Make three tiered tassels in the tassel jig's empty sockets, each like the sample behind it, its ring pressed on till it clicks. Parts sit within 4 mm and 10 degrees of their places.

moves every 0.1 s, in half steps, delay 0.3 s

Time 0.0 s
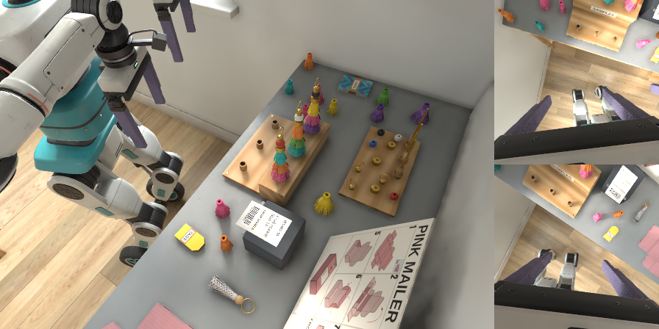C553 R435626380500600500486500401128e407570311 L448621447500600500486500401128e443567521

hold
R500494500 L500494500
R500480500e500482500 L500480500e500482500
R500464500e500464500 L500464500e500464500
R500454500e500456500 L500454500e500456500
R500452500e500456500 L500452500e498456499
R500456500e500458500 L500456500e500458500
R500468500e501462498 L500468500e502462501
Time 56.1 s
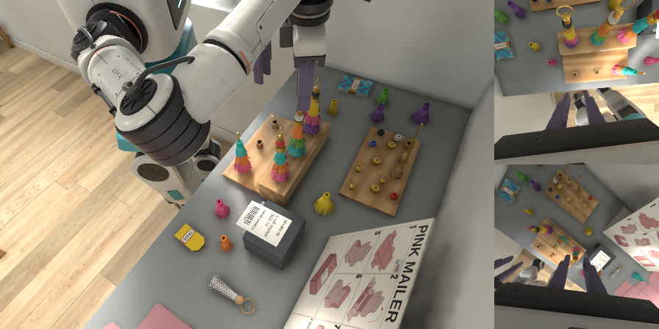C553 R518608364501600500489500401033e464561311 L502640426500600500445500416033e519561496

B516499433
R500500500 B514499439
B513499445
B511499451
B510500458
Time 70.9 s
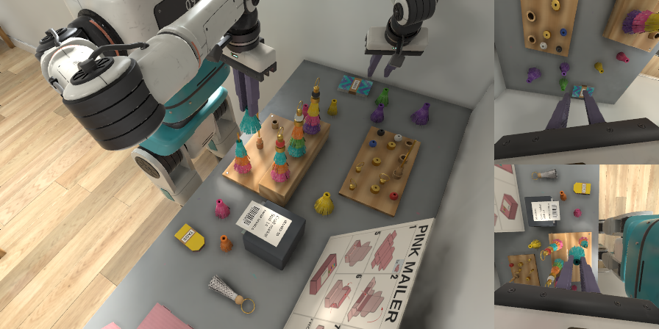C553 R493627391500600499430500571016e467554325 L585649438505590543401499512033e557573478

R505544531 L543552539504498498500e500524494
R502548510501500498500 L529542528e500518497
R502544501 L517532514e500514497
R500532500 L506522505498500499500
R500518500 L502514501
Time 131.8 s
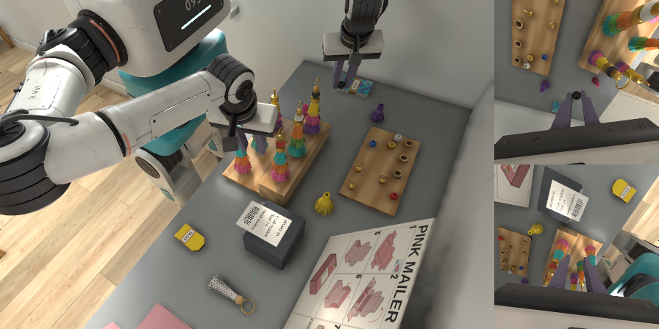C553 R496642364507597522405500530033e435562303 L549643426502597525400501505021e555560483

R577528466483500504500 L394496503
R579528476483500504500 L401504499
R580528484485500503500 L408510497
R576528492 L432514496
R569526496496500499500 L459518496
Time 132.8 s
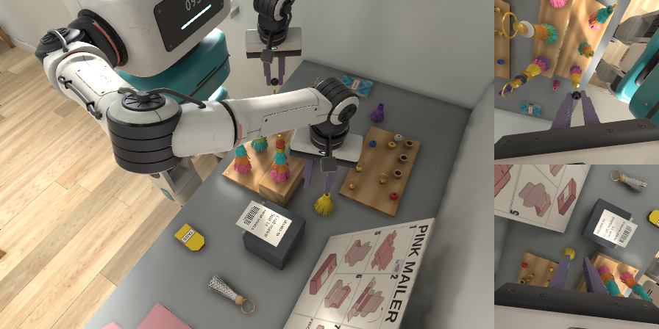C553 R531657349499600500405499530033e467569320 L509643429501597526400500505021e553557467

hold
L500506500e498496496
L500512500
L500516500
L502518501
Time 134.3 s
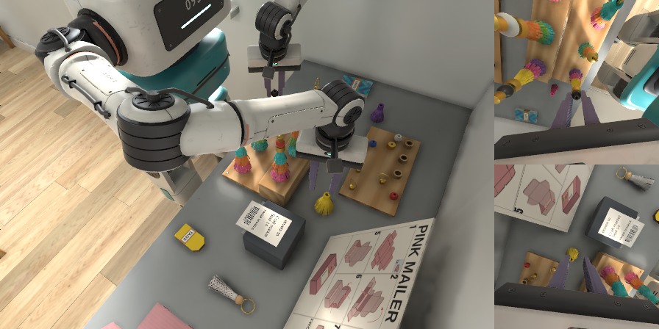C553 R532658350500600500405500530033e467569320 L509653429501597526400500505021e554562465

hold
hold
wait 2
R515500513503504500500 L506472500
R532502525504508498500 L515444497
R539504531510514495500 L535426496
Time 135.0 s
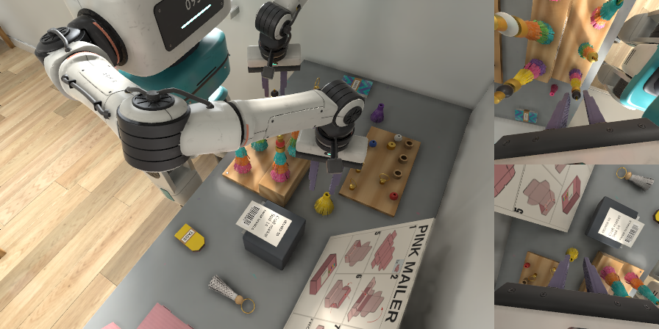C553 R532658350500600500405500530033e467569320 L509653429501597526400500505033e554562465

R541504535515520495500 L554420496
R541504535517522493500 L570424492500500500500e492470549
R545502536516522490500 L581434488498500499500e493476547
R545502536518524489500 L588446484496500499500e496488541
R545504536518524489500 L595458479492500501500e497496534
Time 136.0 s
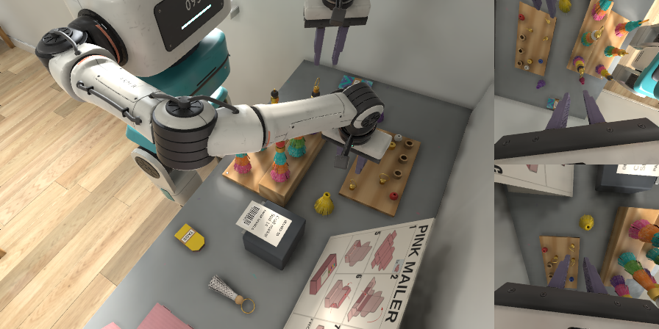C553 R555661368519595523423500563033e474579326 L546624421500598517400499504033e553554484

R534526534512524484500e500514503 L600532470489502498500
R528528532512520486500 L600534470487500499500
R525522527509516489500 L600534470489500498500
R517524520505510494500 L596536472489500498500e506526466
R511524512 L590536475491500498500e503524460
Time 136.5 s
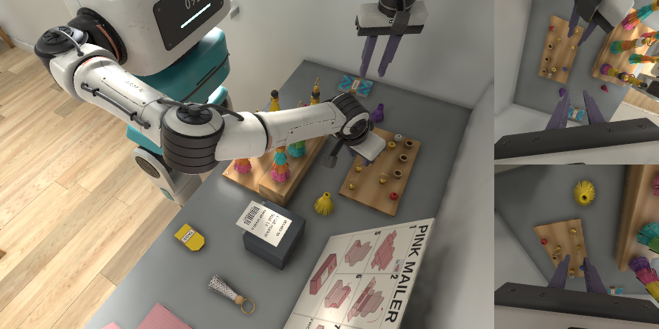C553 R564667378537589529438500579033e475583328 L574631413499600507400499505033e555561481

R505520504 L570534481494500498500e502522464
R502512501 L543532487
R500506500 L519520493
hold
L500500497
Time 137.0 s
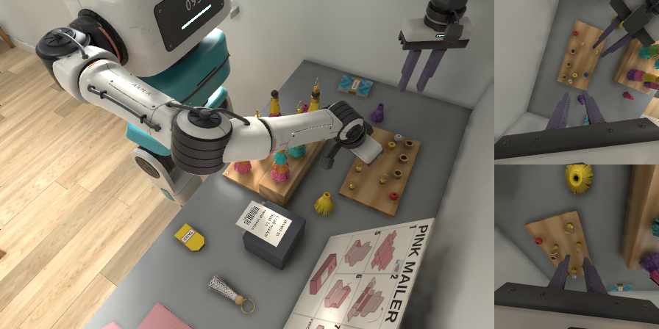C553 R567673381540587529442500582033e477587331 L595640408499600500400499505033e556568471

hold
R500502500
R499512502
R499524502
R500534500
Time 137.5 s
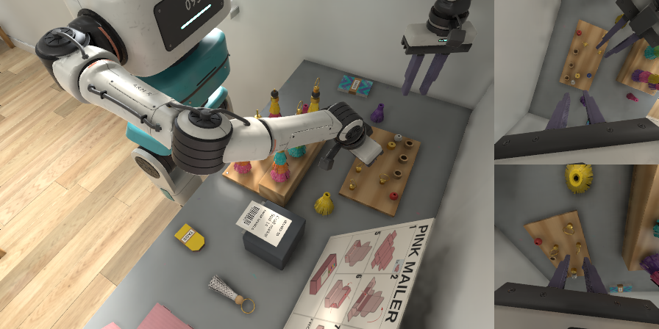C553 R567673381540587529442500581033e477587331 L596640407500600500400500505033e556568470

R500536500
R500530500
R500520500
hold
R500502500
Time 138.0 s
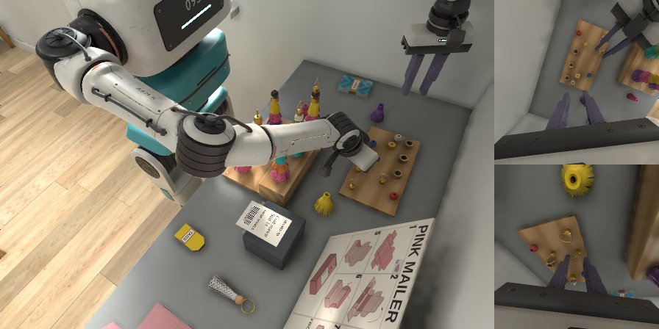C553 R566681382540587529442500581033e477593332 L596640407500600500400500505033e556568470

hold
hold
R500500500500500500467
hold
hold
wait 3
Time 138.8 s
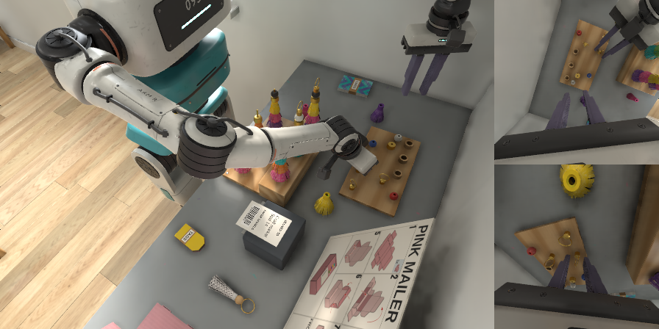C553 R566683381540587529442500581022e477593333 L596640407500600500400500505033e556568470

hold
hold
R499470502 L504520501
R495438503500498500500 L510542501
R487416509498492499500 L514564502
R474406515500488500500 L517576502
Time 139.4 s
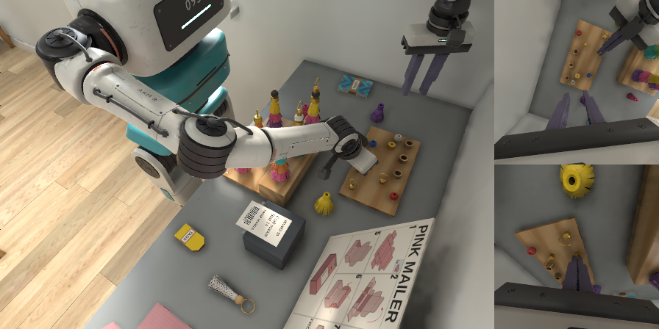C553 R566682382540587529442500581002e477592332 L596641407500600500400500505033e556569470

R465400520500486500500 L516584503
R456402526502484501500e480436475 L510584501e499538489
R447408531502484501500e477440478 L506576500e496530486
R441414534500484500500 L503564500
R435420536500484500500 L500546500
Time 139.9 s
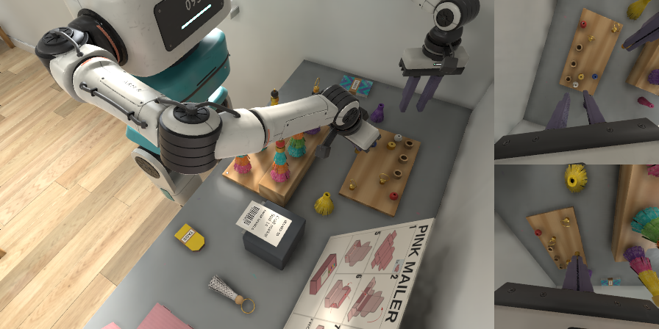C553 R560657385539587532435501576002e472575325 L600660408500600500400500505033e556580466

R428428538500484503500 L500530500
R421438543500484503500 L503518500
R414452547502484501500 L501512498
R412472553502486501500
R412490562502486501500e492472503
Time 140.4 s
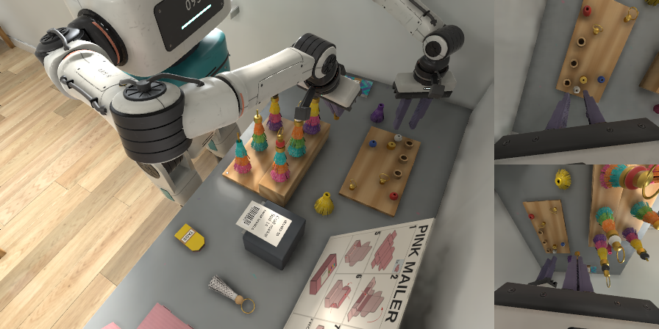C553 R542635395533587537424501566002e465562319 L600674408500600500400500505033e555586464

R419508572502488501500
R429520582499490502500
R442526585
R453530581502498501500
R469530560
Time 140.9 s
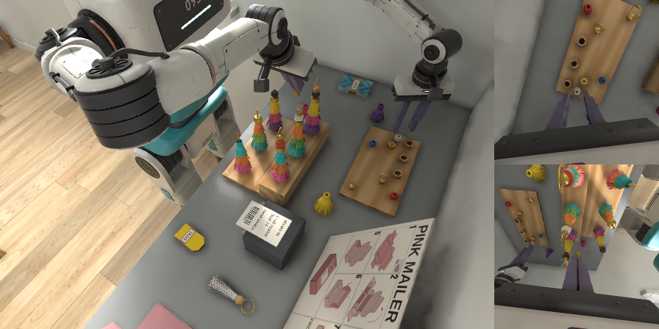C553 R519631412528586541417501556002e465555322 L600675407500600500400500505033e555586464

R481528537 L500500500
R493522518
R498516506
R500508500
hold
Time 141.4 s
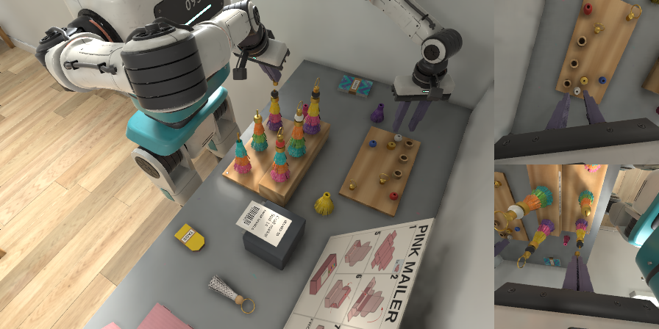C553 R509639429527587542416500554002e474555332 L600675407500600500400500505033e555586464

hold
hold
R501504498
R500510497
R498512499
R500510500
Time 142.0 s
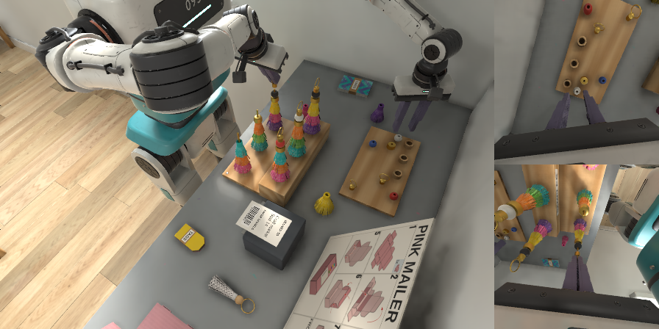C553 R509640429527587542416500554002e474556332 L600675407500600500400500505033e555586464

R500510500e503498505
R500512500
R500512500
R500512500
R500510500
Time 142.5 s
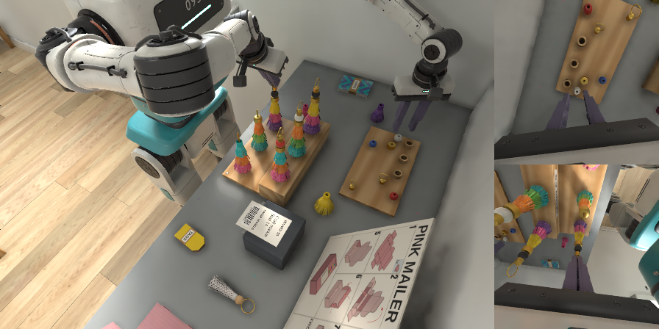C553 R509643429527587542416500554002e475557332 L600675408500600500400500505033e555586464

R498516499
R500520497
R498524496
R498530496
R498532496
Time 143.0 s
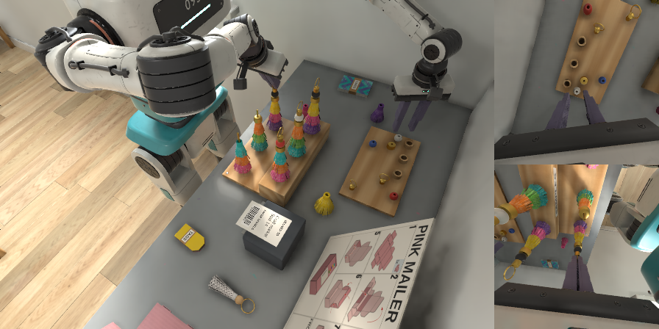C553 R509644429528586543416500554002e475559332 L600675408500600500400500505033e555586464

R501500498500500500500
R498500496497500503500
R502502501
hold
hold
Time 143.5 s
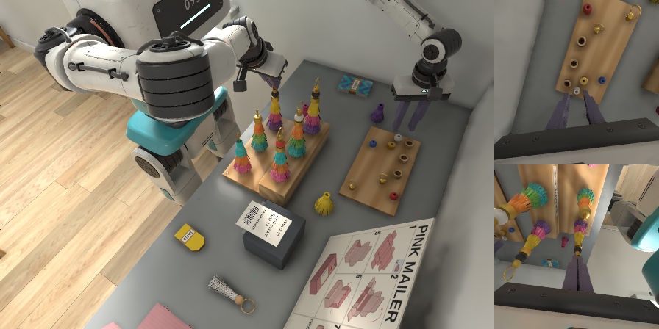C553 R510644429528586544416500554002e475559331 L600676407500600500400500505033e555586464

hold
R498498499499500502500
R498494499
R500492500
R500494500
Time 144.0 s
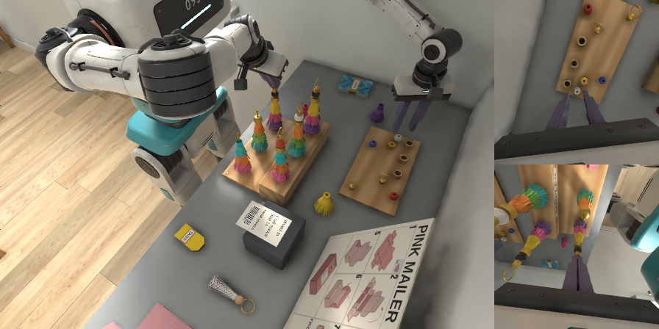C553 R509645429527587542416500554002e475559332 L600675407500600500400500505033e555586464

R500496500
hold
hold
hold
R500504500 L500516500
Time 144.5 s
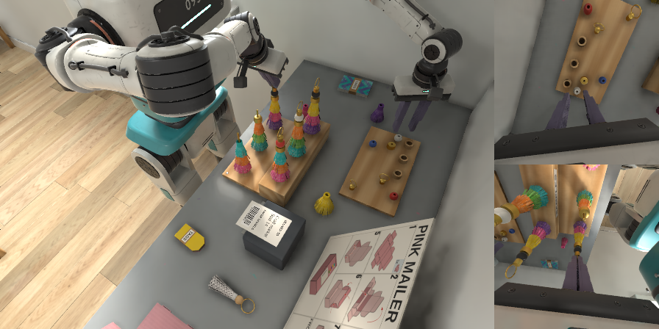C553 R509643429527587542416500554002e475558332 L600675408500600500400500505033e555586464

R500506500 L500532500
R500506500 L500544500
L500544500
L500536500
L500526500
hold
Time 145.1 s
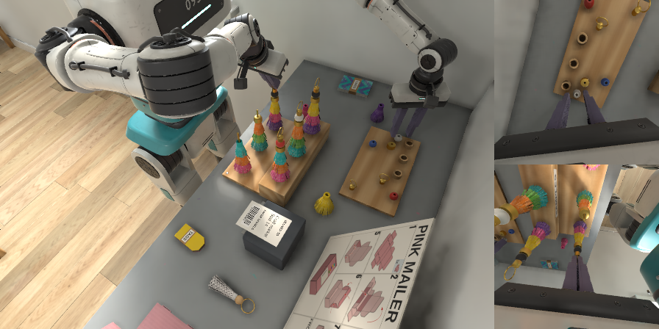C553 R509644429527587542416500554002e475559332 L600684408500600500400500505033e554591461

hold
L500500500
hold
R500500500500500500532 L500500500500500500486
hold
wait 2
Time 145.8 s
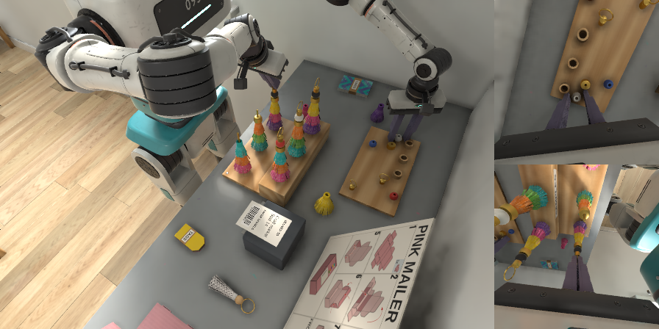C553 R509644429527587542416500554002e475559332 L600687408500600500400500505033e554593460

hold
hold
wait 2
R501474498
R503448497498500499500
R505430491
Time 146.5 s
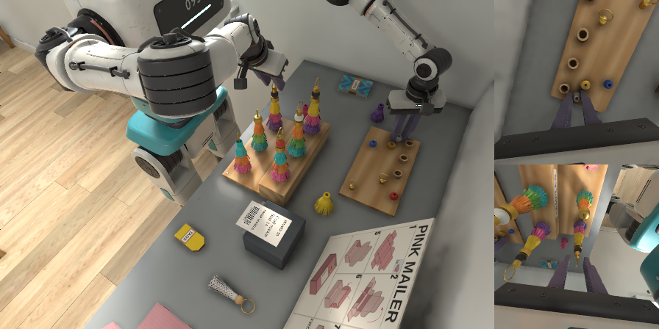C553 R509644429527587542416500554034e475559332 L600687407500600500400500505021e554593460

R513424482e469460484
R526428467
R536438452499498502500
R548454438495494503500
R557470428493492505500
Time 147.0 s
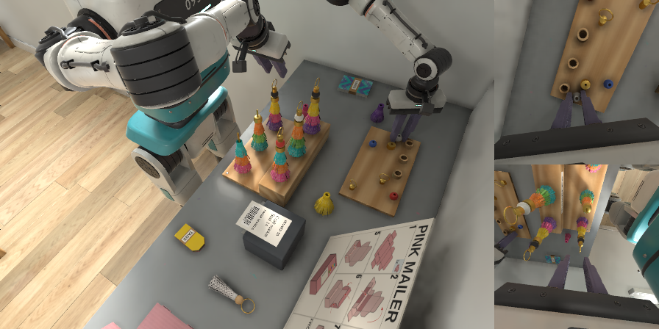C553 R512628425528587542416501554034e468550328 L600687408500600500400500505021e554593460

R564488423493492505500
R567504423492492503500
R571518427492492503500
R573528434492492503500
R570546441490490502500
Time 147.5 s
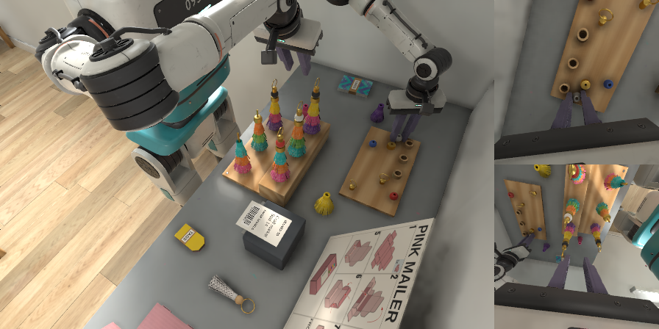C553 R526619407522590539413500549034e465555322 L600687407500600500400500505021e554593460

R564562447490490502500 L500496500
R554574449490492502500 L493472499
R547578448490492502500 L481444497
R540580445490492502500e523536520 L464422495e516444540
R535580441490492502500 L450412494e513434537
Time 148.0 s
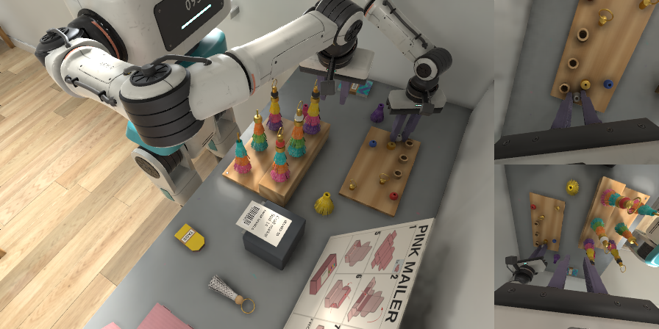C553 R545631390515593534409499541034e473566326 L600686408500600500400500505021e554592462

R531582440490492502500 L440410493
R527584444492492501500 L434410491
R523586452493494499500 L431414491
R518582460494496500500 L428416491
R511568475 L426418491e495452515
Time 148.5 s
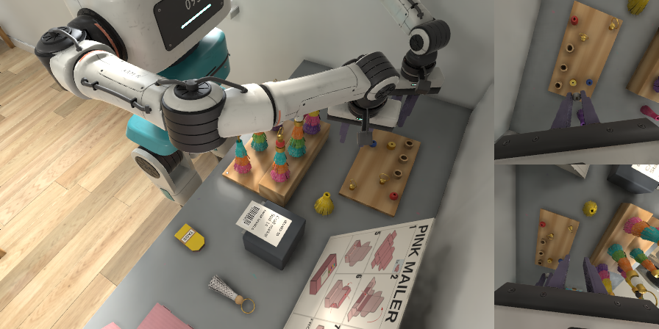C553 R555654374509596527406499533034e479579333 L588664406501600500400501505021e557576473

R506548490 L423420491e494452510
R503530497 L422420493e493458505
R501518498 L420424492e492458501
L417428492
L412432492
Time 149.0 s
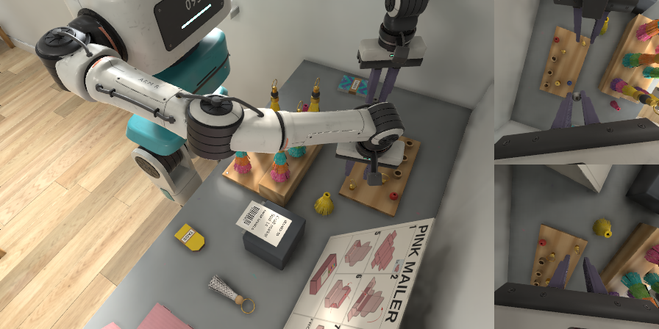C553 R558672367507597525405499530034e481589338 L568641403501600500400501505021e556563478

L406440495
L402452497
L401470501
L401488504e490474481
L401512507e491480477
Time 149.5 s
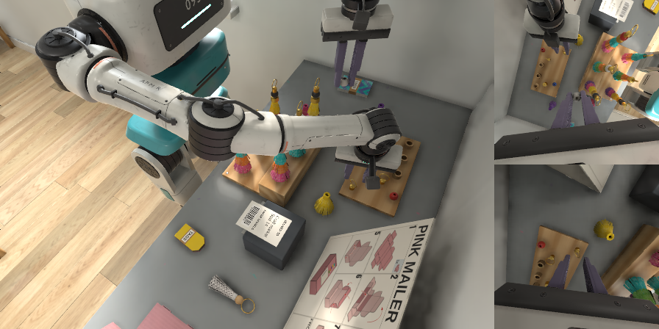C553 R558673367508597525405500531034e481589338 L543622402501600500400501505021e553553476

L400534511e495494472
L403550514e498502466
L409558514
L416564515
L424564514
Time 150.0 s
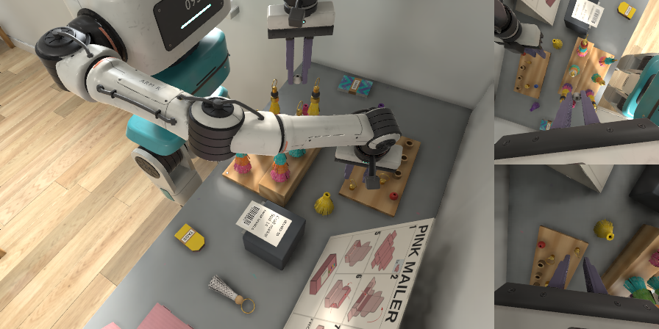C553 R558673367508597525405500531034e481589338 L516624404501600500400501505021e551549469

L447556509
L470546504
L487532502
L497518500
L500508500
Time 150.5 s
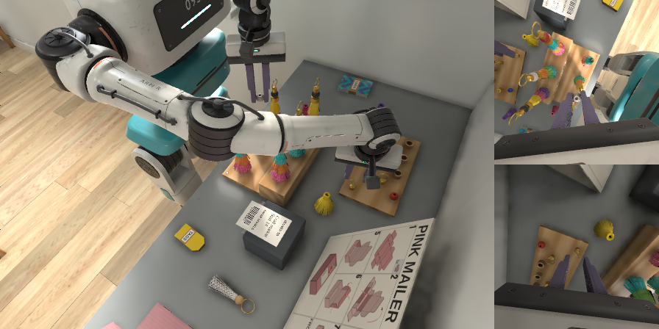C553 R558673367508597525405500531034e481589338 L497641408501600500400501505021e550554456

hold
hold
hold
R500514503 L502504501
R500526503 L502510501
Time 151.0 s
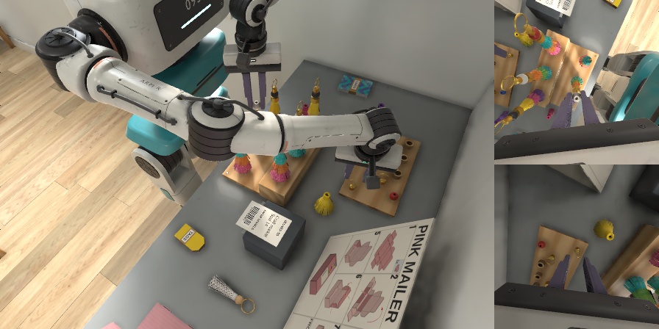C553 R558673367508597525405500531034e481589338 L496645408500600500400500505021e550555455

R500536503498500499500 L500516500
R502538501 L500518500e498502493
R500532500 L500522500
R501520498 L501524498
R500510500 L500524500
L500520500
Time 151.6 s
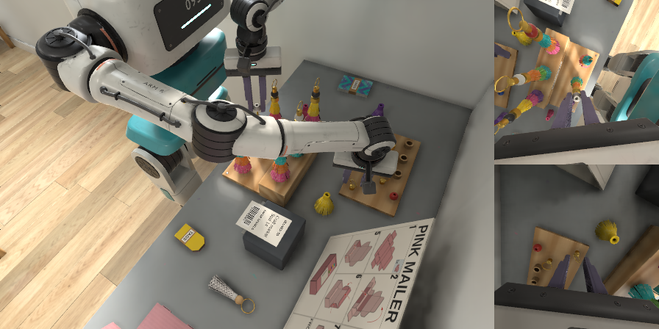C553 R558681367508597524405500531034e482594341 L496648408500600500400500505021e550557454

L499512502
L500504500
hold
hold
R500500500500500500467 L500500500500500500512
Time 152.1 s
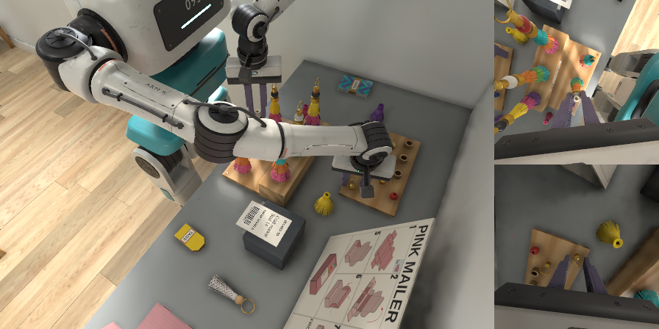C553 R558683367508597524405501531034e482595341 L496653408500600500400500505021e550560452

hold
hold
hold
hold
hold
hold
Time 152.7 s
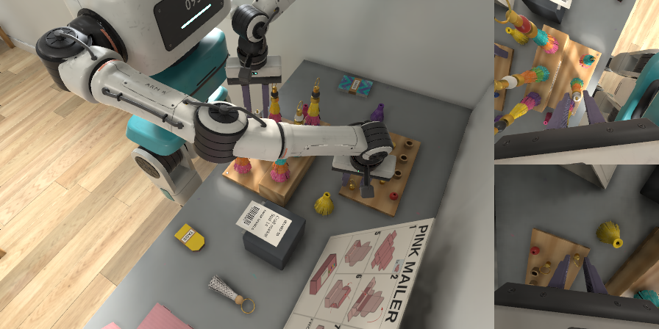C553 R558683367508597524405501531016e482595341 L496653408500600500400500505033e550560452

hold
hold
hold
L504472498
L511442496
L528424495
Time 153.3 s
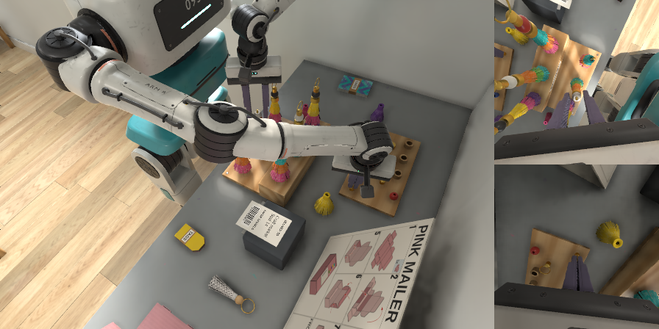C553 R558683367508597524405501531001e482595341 L496653408500600500400500505033e550560452

L546416492
L562416490
L573424486e501474554
L581432486
L587440485
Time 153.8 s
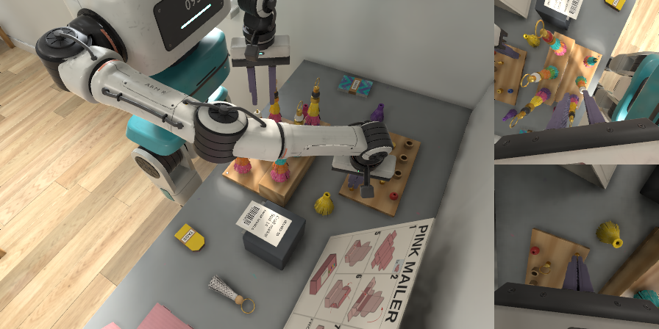C553 R558683367508597524405501531001e482595341 L504635406500600500400500505033e551551464

L593454488
L597472492
L600496494e506512518
L600516494e507518514
L599534496e509526508
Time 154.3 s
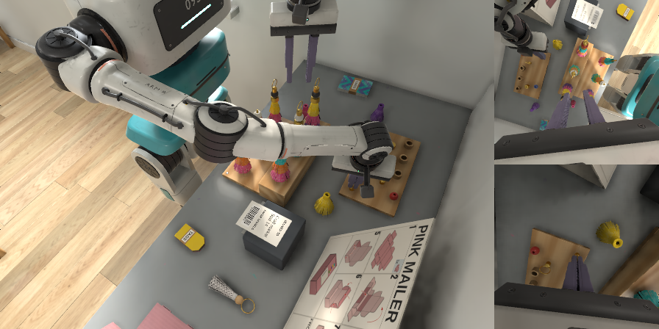C553 R558683367508597524405501531001e482595341 L527619403499600500400499505033e552550475

R500496500 L595548497
R500474500 L592556498
R497448500 L589562498
R490424502 L585566497
R480410504 L582570497
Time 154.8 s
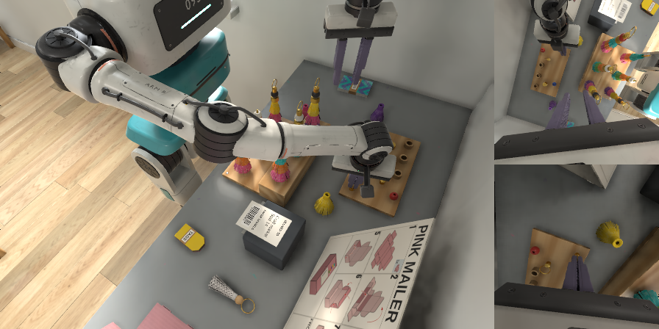C553 R558682367508597524405501531001e482593340 L555626402499600500400499505033e554558476

R467406508 L578574499e506538481
R455410512502502501500 L575578499e504538477
R443416514502504501500 L569582496e502544473
R436422516502506501500 L565584495e499546470
R430430519502510501500 L556588496e498548466
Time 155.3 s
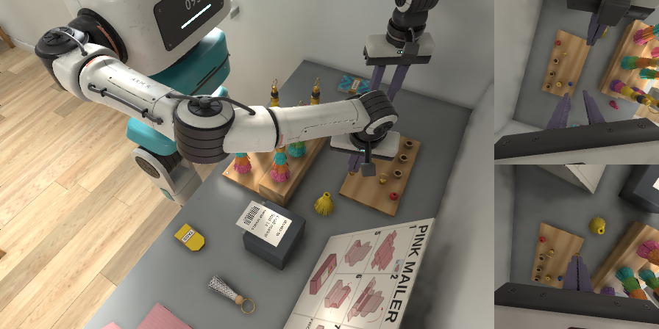C553 R553660369509597524405501531001e476578328 L578646402499600501400499505033e556569471

R424436521502512501500 L545586497
R419440523502512501500e451448468 L527572497
R417446526500510503500 L511552496
R415458534500510503500 L503534497
R415470543503512503500 L500520497
